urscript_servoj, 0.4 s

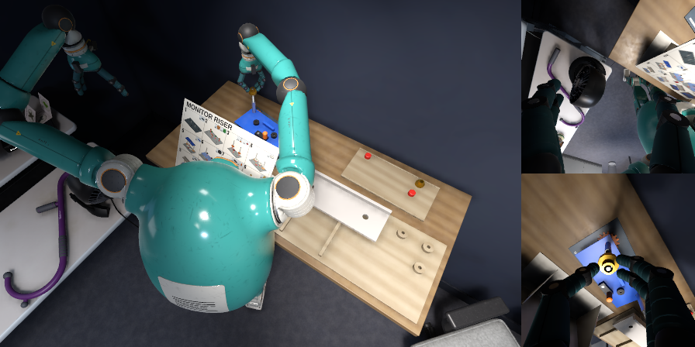R joints 112 23 -80 40 -79 94 -75, 605 -32 1031, 0 -1 -100, 44 -90 1, 24, tips 0 -21 146, 12 19 147, -12 20 147. L joints 148 104 -102 104 -61 115 -58, 332 410 1217, -1 -1 -100, 0 -100 1, 126, tips 0 75 145, 12 -74 147, -12 -74 147. Torso joints 467. Base. Camera -335 -225 1876, 53 10 -84, 14 -99 -3
servoj([1.9525, 0.4054, -1.3929, 0.7047, -1.3828, 1.6456, -1.3175]) # right
rq_move(207) # right
set_thumb([0.000, -0.021, 0.146]) # right
set_index([0.012, 0.019, 0.147]) # right
set_middle([-0.012, 0.020, 0.147]) # right
servoj([2.5864, 1.8188, -1.7836, 1.8087, -1.0635, 2.0026, -1.0176]) # left
rq_move(0) # left
set_thumb([0.000, 0.075, 0.145]) # left
set_index([0.012, -0.074, 0.147]) # left
set_middle([-0.012, -0.074, 0.147]) # left
set_torso([0.467])
set_base([0.000, 0.000, 0.0000])

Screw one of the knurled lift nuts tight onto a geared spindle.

servoj([1.9386, 0.4154, -1.3582, 0.7227, -1.4091, 1.6567, -2.2084]) # right
rq_move(206) # right
set_index([0.012, 0.020, 0.147]) # right
